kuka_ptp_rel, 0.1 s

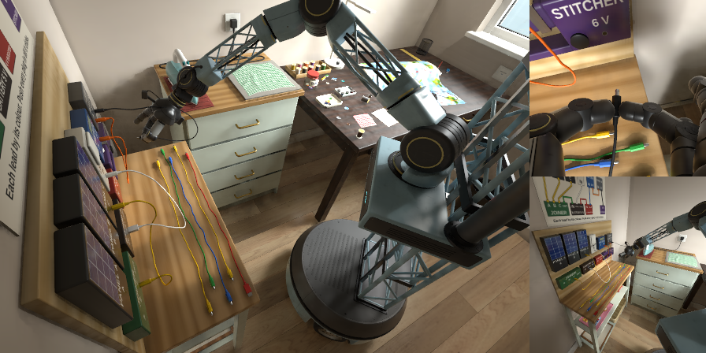R joints 25 62 42 83 -165 -15 -149, 972 156 852, 49 55 -67, 61 -77 -19, 4, tips 0 -16 158, 30 94 176, 0 11 161, -30 94 177. Torso joints 447. Base. Camera 335 702 1519, 18 -64 -75, -92 -37 10

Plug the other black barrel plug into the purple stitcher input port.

PTP_REL {A1 -0.87, A2 0.68, A3 -0.64, A4 -2.50, A5 1.95, A6 -3.50, A7 -2.52}
GRIP(0.0)
SET_middle({middle_x 0.0, middle_y 1.0, middle_z 0.7})
